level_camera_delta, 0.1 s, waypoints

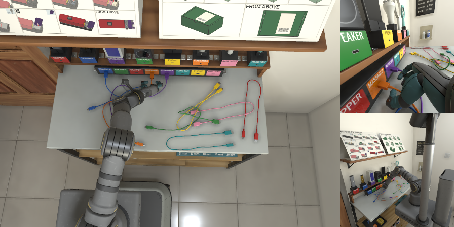R -86 1108 490, 2 62 78, 100 0 -3, 18, tips 14 18 90, 14 60 91, 5 36 62. Base. Camera 1145, 0 96 29, 100 0 0

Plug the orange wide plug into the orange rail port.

R519468470500500500501t499499500i500500500m500500501 B500500500
